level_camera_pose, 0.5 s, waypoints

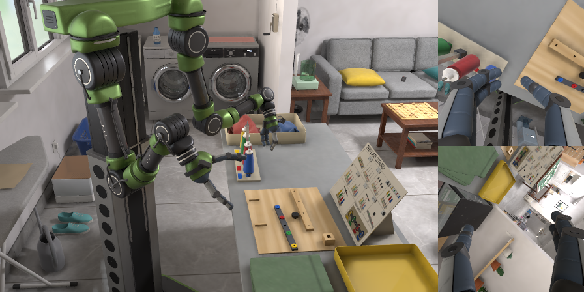R 41 641 1053, 85 50 16, 24 -65 72, 126, tips 0 -75 146, 12 74 147, -12 74 147. L 237 922 1844, -2 100 2, 44 2 -90, 32, tips 0 25 146, 12 -24 146, -12 -24 146. Base. Camera 1932, 0 45 89, 100 0 0
R510660513585550516524435572126t500500500i500500500m500500500 L559730711498600502544502410032t500500500i500500500m500500500 B500500500

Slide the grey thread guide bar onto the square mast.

R510660514585549516524435572126 L559730712498600501544502410032 B444562356
